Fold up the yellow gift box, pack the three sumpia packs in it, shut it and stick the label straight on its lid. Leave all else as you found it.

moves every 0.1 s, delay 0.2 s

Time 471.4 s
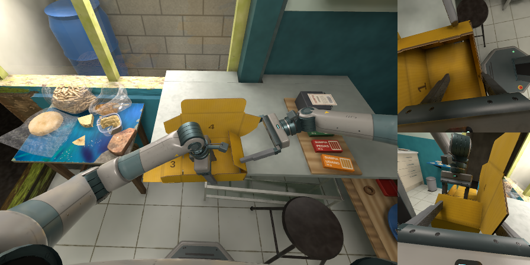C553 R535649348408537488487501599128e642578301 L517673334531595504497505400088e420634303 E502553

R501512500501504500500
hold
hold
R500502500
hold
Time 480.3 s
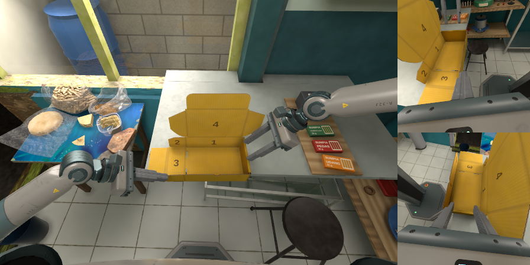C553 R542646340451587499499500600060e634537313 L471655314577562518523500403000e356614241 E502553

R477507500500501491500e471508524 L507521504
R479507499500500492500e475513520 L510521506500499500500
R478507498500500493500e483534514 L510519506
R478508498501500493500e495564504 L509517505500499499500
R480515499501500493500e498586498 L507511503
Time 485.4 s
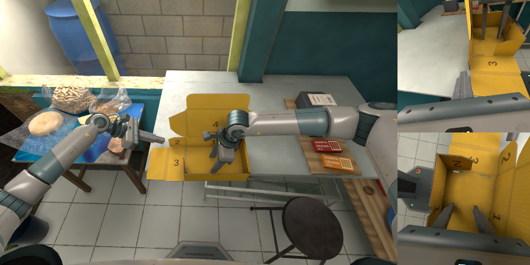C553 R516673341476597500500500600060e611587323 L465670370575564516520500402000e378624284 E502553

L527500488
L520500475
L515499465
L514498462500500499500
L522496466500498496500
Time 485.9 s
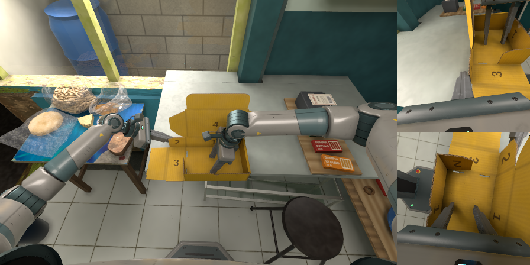C553 R515673341476597500500500600060e611587323 L475670367575564516521501402000e380627282 E502553

L530494470501496493500
L535492480501490493500
L537491489501485494500
L538492498501481496500
L538493505501479498500e550539474
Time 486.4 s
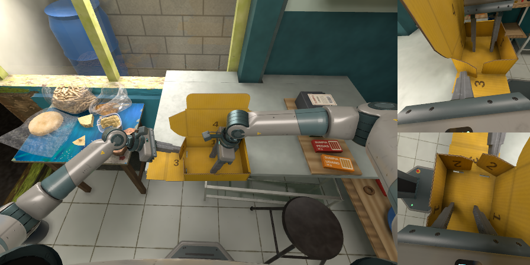C553 R515673342476597500500500600060e611587323 L485668355577560523528501404000e382632272 E502553

L537495513501479499500e570545472
L533497518500480499500e581545473
L522499516500486500500e567532479
L511501510e545519486
Le527510490
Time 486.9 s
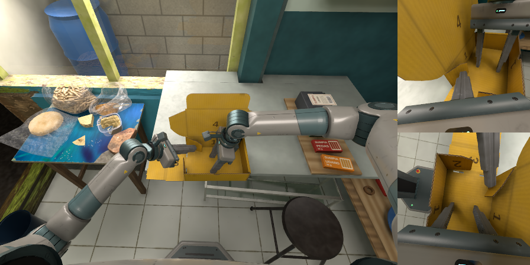C553 R515673342476597500500500600060e611587324 L500666358569557544553500415000e407648262 E502553

L498500500e517507491
L483494489501503500500e503504483
L465488477503508501500e477497477
L448487470509514505500e447485474
L439490469517518508500e425473475
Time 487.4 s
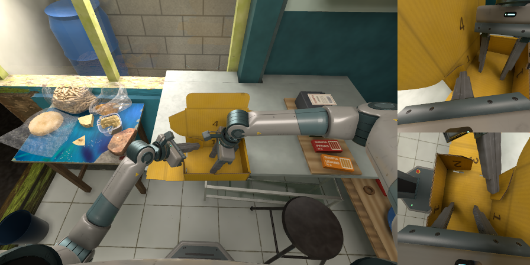C553 R515673342476597500500500600060e611587323 L499665358568557546556501417000e411651255 E502553

L436494471523522511500e415462475
L436496473528524513500
L440498474533525515500
L445501476538524516500
L452502478539522516500
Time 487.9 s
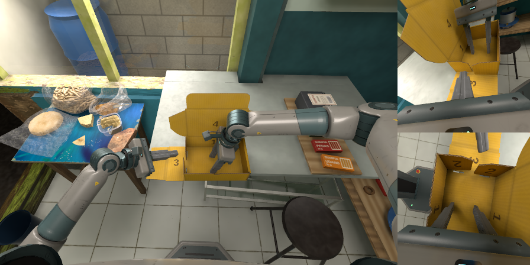C553 R516673342476597500500500600060e612587324 L474661345572555542529532410000e379636244 E502553

L458503480539520515500
L463503482536518514500
L467503483533516513500
L470503485531515512500e484478475
L472506486529514511500e505500465
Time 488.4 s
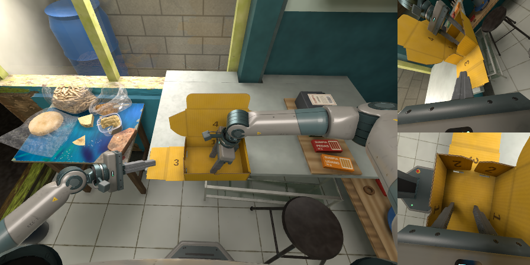C553 R516673342476597500500500600060e612587324 L455662337575546547493577436000e360618233 E502553

L475516487528514509500e530524457
L478525486527512507500e549541455
L486540489523509502500e559548466
L495552493516505497500e561548481
L509544498509502495500
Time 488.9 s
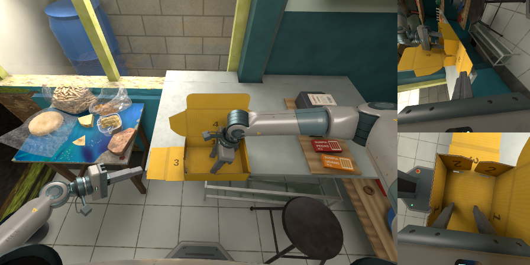C553 R516673342476597500500500600060e612587324 L444668331579536549473593474000e371626217 E502553

L521526500
L528509500
L530502500
L523500500
hold
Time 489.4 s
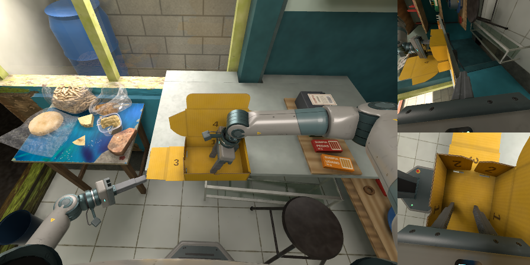C553 R515673342476597500500500600060e611587324 L449681329582527551477596486000e384636216 E502553

hold
hold
hold
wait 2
L501500501
L501501501
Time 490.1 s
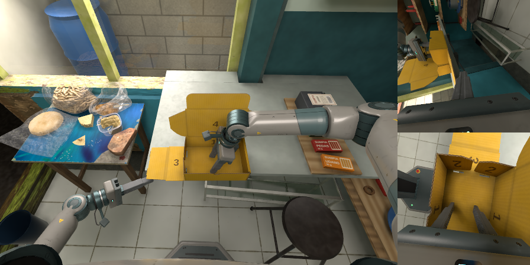C553 R515673342476597500500500600060e611587324 L454681329582527551477596485000e385637216 E502553

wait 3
L499485500
L498470500
L501459503500503500500
L506457507500507500510
L512460514500513500507
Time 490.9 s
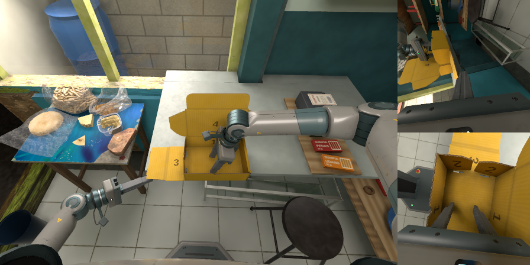C553 R515673342476597500500500600060e611587324 L454675330582528551477596485000e381634216 E502553

L517466520500518500526
L521474523500521500500e491502565
L524482523500523500540
L527487520500525500523
L530491516500525500523
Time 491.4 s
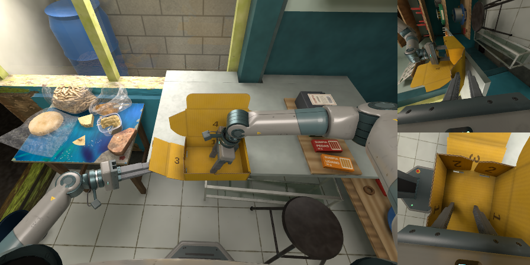C553 R516673342476597500500500600060e612587324 L460661336591528532474596491039e374632237 E502553

L536494511500522500500
L541496507500517500509
L545498503500511501500
L546500501500506501504
L543502500499502504500
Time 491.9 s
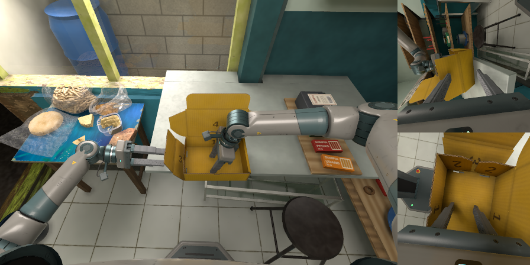C553 R516673342477597500500500600060e612587323 L473657341596527503473596500080e381635261 E502553

L537501500499500507504
L527500501500499510500e506500512
L523500500500499511486
L517503500500500512500
L511507500500500513477
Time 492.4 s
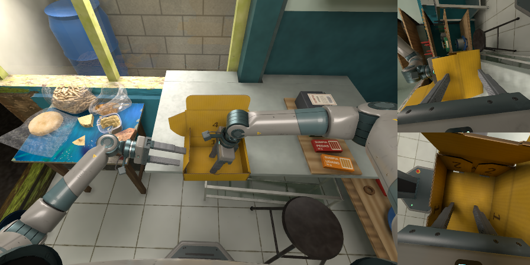C553 R515673342476597500500500600060e611587323 L488658341594534500466594500087e385636267 E502553

L505511500500500514500
L504513500500500515491
L503513500500500515500
L503512500500500514500
L503508500500500510500
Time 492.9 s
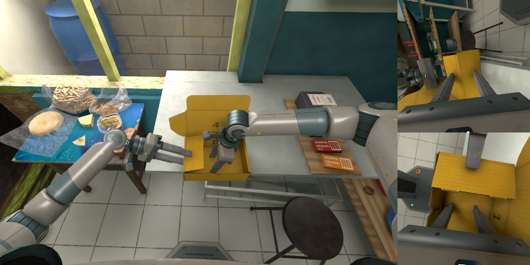C553 R516673342477597500500500600060e612587324 L491660341586552500448586500057e384633273 E502553

L502505500
hold
hold
hold
R504498497500500502500
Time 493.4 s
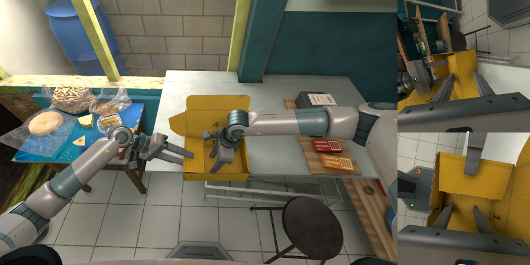C553 R516673342476597500500500600060e611587323 L491663341579561500439579500057e385633276 E502553

R507480497500500503500e516487496
R511462497500500504500e523478495
R510447498501500505500e524468497
R501447496500500506500
R489454497500500507500
R470468498500500509500e494500504
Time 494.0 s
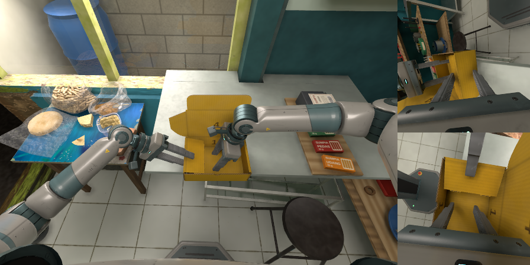C553 R518662340472596500500500600060e619578320 L492662340580561500439580500057e384632274 E502553

R457483499500500510500e482520504
R453501499499500509500e476533503
R459515499500500507500
R474525499500500505500
R488528499 L499500499500500500487
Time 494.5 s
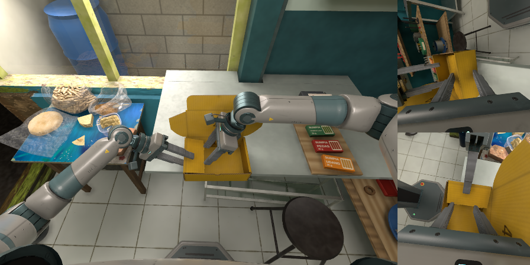C553 R505653340461592500500500600060e613584322 L492662340580560500440580500057e384633275 E502553

R501528499 L498496498500500495500
R508528499 L496491498500500488479
R504527499 L495489498500500484500
R495526499 L494490498500500483500
R484521498e481512504 L496492500500500487500
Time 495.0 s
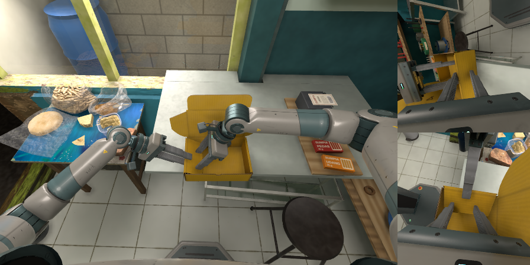C553 R501664340457590500500500600060e612593319 L491661340584555500445584500035e383633271 E502553

R476514498 L499495500
R476506499 L502498500
R478501499 L503499499
R479497498 L506499498
R480498498
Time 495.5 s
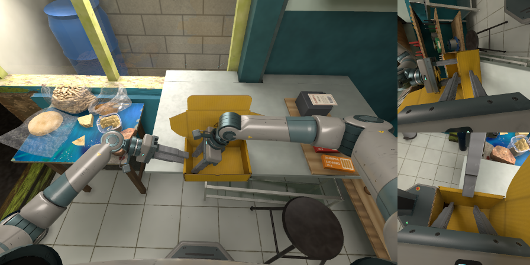C553 R496670340459591500500500600060e605596321 L489659340590543500457590500035e383634268 E502553

R484501498 L509502497
R490504498e493511497 L508506498
Re497510496 L506508498
L507510498
L506511498
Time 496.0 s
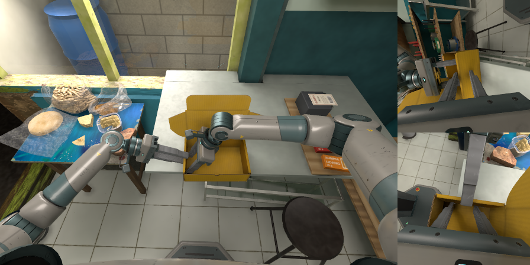C553 R492671340459591500500500600060e602598321 L489660340590543500457590500035e384634268 E502553

L506513498
hold
hold
Re498505498 L505504497
R497497500 L507498498500500502504
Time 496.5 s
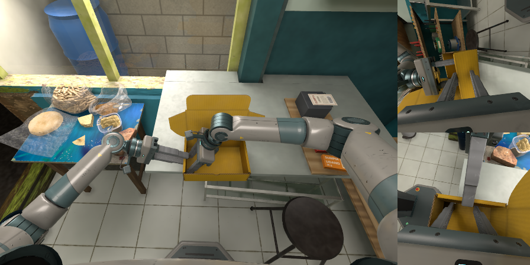C553 R492671340459591500500500600060e601599322 L489661341591541500459591501039e384635268 E502553

R503497503e505505494 L513496500
R512497505 L522497503
R522497507 L532497507
R529497509 L539498509
R532497511 L542499510500500498500
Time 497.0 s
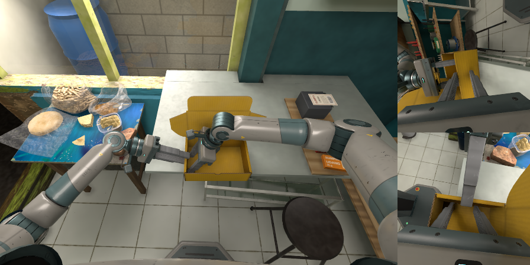C553 R495671341459591500500500600060e605600319 L492661341590544500456590500036e387635270 E502553

R532497511 L542499510
R529497511 L539499509
R524497509e519491494 L534499508
R515497506 L525499505
hold
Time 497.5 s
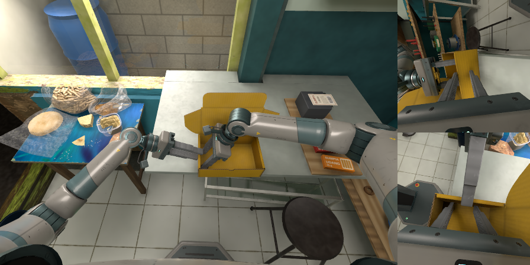C553 R508671346459591500500500600060e615597315 L506661346590544500456590500036e396638277 E502553

R499498500
hold
hold
hold
B501499500
B502497500
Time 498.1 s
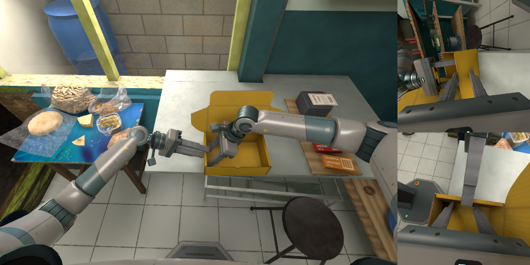C553 R512671347459591500500500600060e617595314 L509660347590543500457590500036e398639279 E502553

B502496500
B503495500
B504494500
B505493500
B505492500
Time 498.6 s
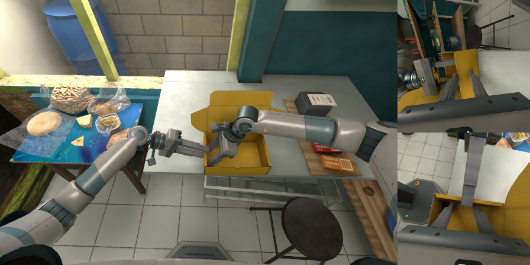C553 R512671347459591500500500600060e617595315 L509660347590544500456590500036e399639279 E502553

B505491500
B505491500
B505492500
B505492500
B505492500
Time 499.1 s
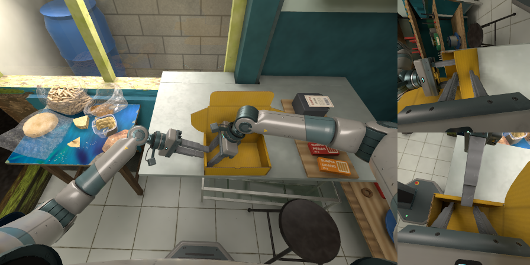C553 R512671347459591500500500600060e617595315 L509660347590544500456590500036e398639279 E502553

B505493500
B504494500
B503494500
B503495500
B502497500
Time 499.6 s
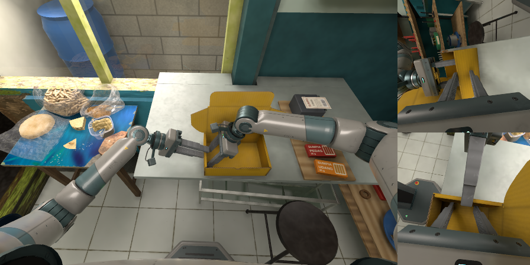C553 R512671347459591500500500600060e617595314 L509660347590543500457590500036e398639279 E502553

B501498500
hold
B501499500
B502497500
B503495500
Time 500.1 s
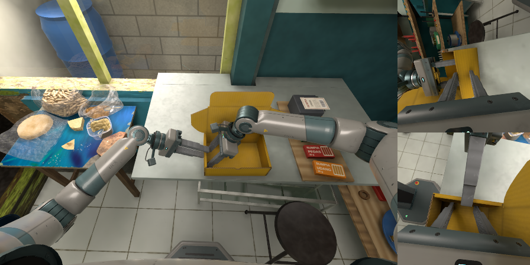C553 R512671347459591500500500600060e617595314 L509660347590543500457590500036e398639279 E502553

B504493500
B505492499
B505492500
B505493500
B504493500
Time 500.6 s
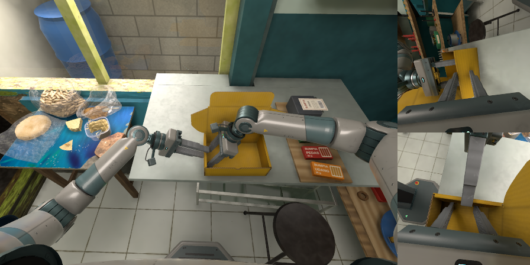C553 R512671347459591500500500600060e617595315 L509660347590543500457590500036e399639279 E502553

B503494500
B503495500
hold
hold
hold
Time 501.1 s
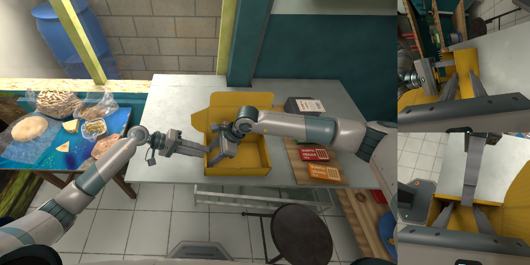C553 R512671347459591500500500600060e617595315 L509660347590543500457590500036e398639279 E502553

hold
hold
hold
R516479498500500501500 L494489498500500499514
R536460496500500499500 L482478498499500497500
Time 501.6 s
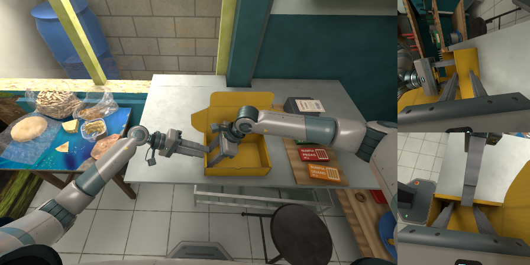C553 R512671347459591500500500600060e617595314 L509660347590543500457590500036e398639279 E502553

R556448492501500495500 L474466500497495488500
R565446487500499492500e546455483 L472458502493490478500
R571452485500499490500e545455479 L475456503489484471500
R577460485499500488511e543457475 L476455506486481469500
R582473487499502487500e542464469 L478458507484478470500
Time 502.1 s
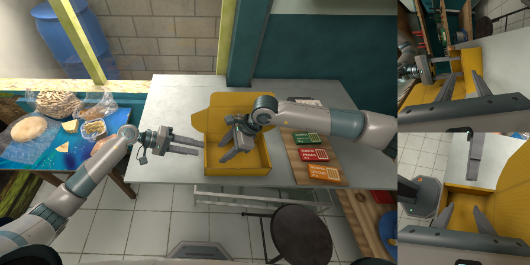C553 R529655344464593501500499600060e632581308 L502649347595530504471595493050e393639270 E502553

R586483489498503486500e539469466 L480460508481477472500
R589489490498503486500 L483462507478477475500
R590491490498504486500 L484463508476478477500
R588493490498504485500 L485465508473479480500e496501469
R585494489498504485500 L486467509472480484500e476488487
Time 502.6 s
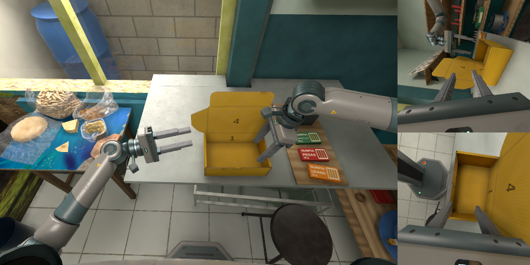C553 R563646340481598500503500600071e649568294 L494633351595496532515593466050e395645251 E502553

R573495490498504485500 L489472508474485489500e459477506
R559496490499504486500 L492476506479490493500e461476516
R547497491499504486500 L494479505482494496500e482487514
R542499491499503487500 L495481505483495498500e506503507
R546500490499504485500 L497482507480497502500e520511512
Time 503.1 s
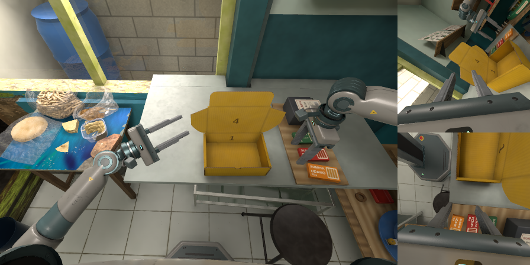C553 R594644337500600498509501600071e657563282 L489621355584497554540571442050e383638251 E502553

R556501487498505482500 L498481510475499507500
R561504486498505480500 L498481514471503512500
R557512487498505482500 L500484517469507516500
R544516489499504485500 L501488517468511517500
R527512493 L504492515468515515500
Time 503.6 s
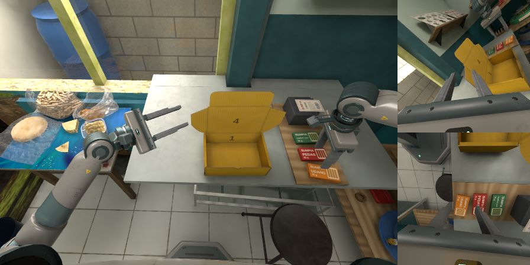C553 R616645332523597495515501599071e659562277 L489614359583521551535552422050e388638267 E502553

L505495512467517512500
L507497509466519507500e508452577
R500499498500500499500 L507497507469517503500e513460562
L505497504478512501500
hold
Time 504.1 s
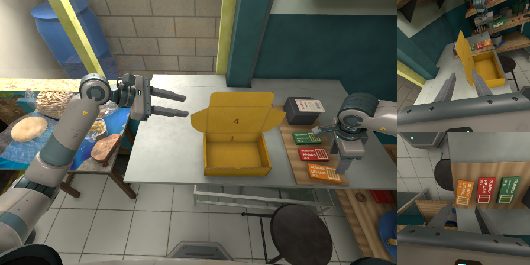C553 R625649330533594494518500598071e660563274 L492612364584552514508514401050e389620301 E502553

L500498499
hold
hold
hold
hold
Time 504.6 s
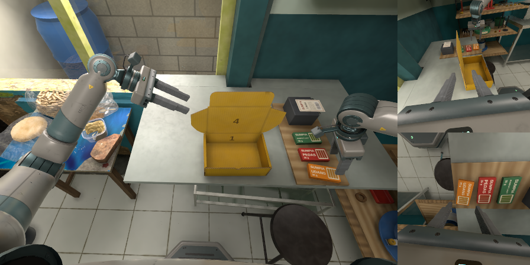C553 R625649329533594494518500598071e660563275 L493611365585553500500499400050e391617306 E502553

R500499499
R500499498 L498499498
L498498498
R499498498
hold
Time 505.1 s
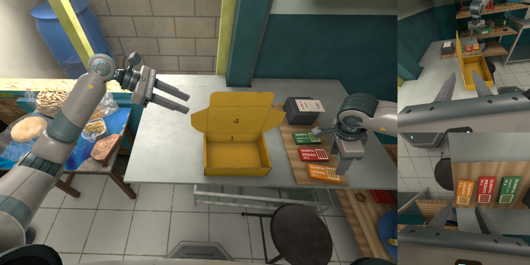C553 R625649329533594494518500598071e660563274 L492611365585553500500500400050e391617305 E502553

hold
R499499499
hold
R498511499e497502506
R497528499e495509509
R497540499e493514511
R498544499
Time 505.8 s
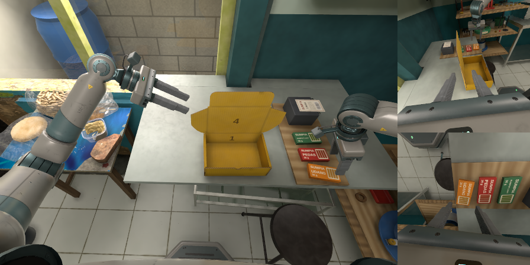C553 R625651329533594494518500598071e659564276 L492611365585553500501500400050e391617305 E502553

R498540499
R499535498500500500497
R499524498
R499513499501500500497
R499505499501500500497
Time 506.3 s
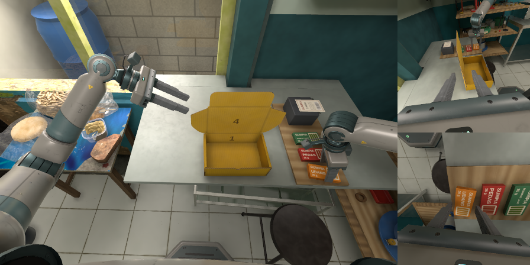C553 R624668329533594493518501598068e657570278 L492611365585553500501500400050e391617305 E502553

R499500499501500500497
R499499499500500500497
R499499499500500500497
R499499500500500500497
R499499500500500500497
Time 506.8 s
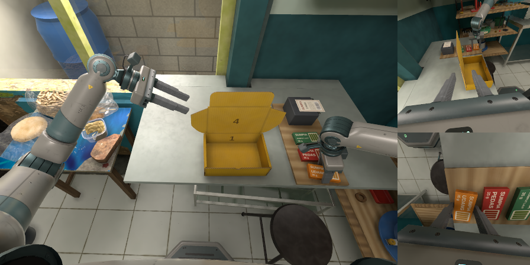C553 R624670329533594494518500598061e657571279 L492611365585553500501500400050e391617305 E502553

R499498499500500500497
R500498499500500500497
R500498499500500500497
R500499499500500500497
R499499499500500500497
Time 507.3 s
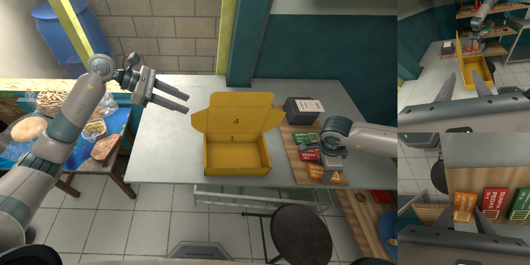C553 R624670329533594493518500598057e657571278 L492611365585553500501500400050e391617305 E502553

R499499499500500500497
R499499499500500500497
hold
R499498499501500500497
hold
R499480499
R498454500500498500500
R490435502500492499500e507474497
R479429503500483499500
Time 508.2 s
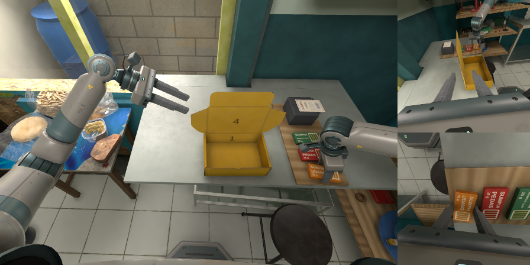C553 R624667329533594494518500598057e658569277 L492611365585553500501500400050e391617305 E502553

R469443505500474499500
R461462508499467499500
R456481509499463500500
R454491510499462500500
R453497510500461500500e488502523
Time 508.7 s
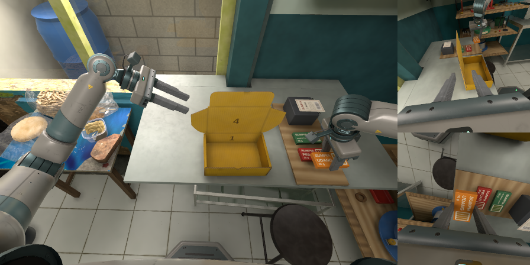C553 R614644332534594505488500599057e658562280 L492611365585553500500500400050e391617306 E502553

R452498510500461500500e488502523
R449499510500461500500e485502526
R444499510500461500500e482505529
R435500512500463500500e474506539
R426500514500466500500e466508548
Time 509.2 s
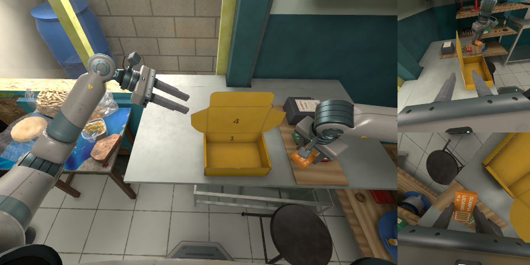C553 R594643336527594521437500577057e652563290 L492611365585553500501500400050e391617305 E502553

R419500515500468501500e456510553
R416501515500470501500e451509554
R415501515500471501500e445508553
R415501514501472500500e444508550
R418501514501473500500e443506545
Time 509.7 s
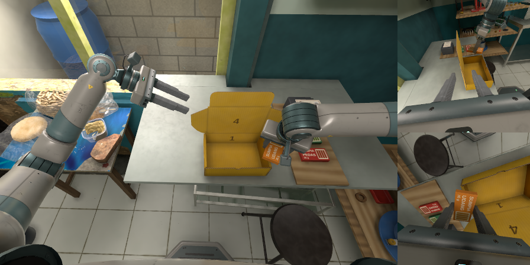C553 R563644343514594531408500539057e634567311 L492611365585553500501500400050e391617305 E502553

R422502513501474501500e445504538
R437509510500479501500
R456519507500485501500
R476521503500491501500
R489514501
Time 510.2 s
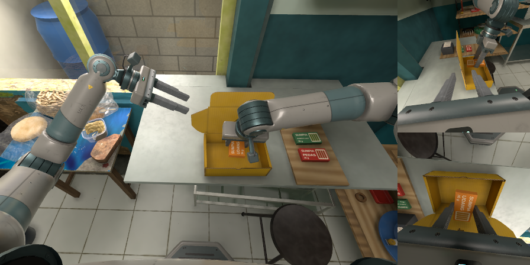C553 R533646348502594534400500505057e614570326 L493611365585553500501500400050e391617305 E502553

hold
hold
hold
hold
R501499499
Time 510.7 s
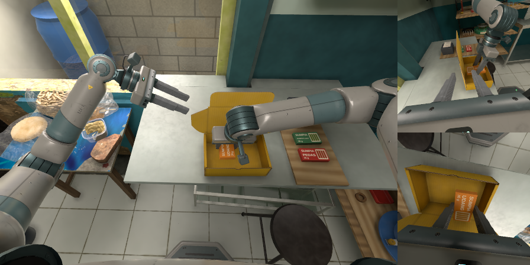C553 R528651349499594534400500499057e612573327 L493611365585553500501500400050e391617305 E502553

hold
R502499498
R502499498
hold
hold
hold
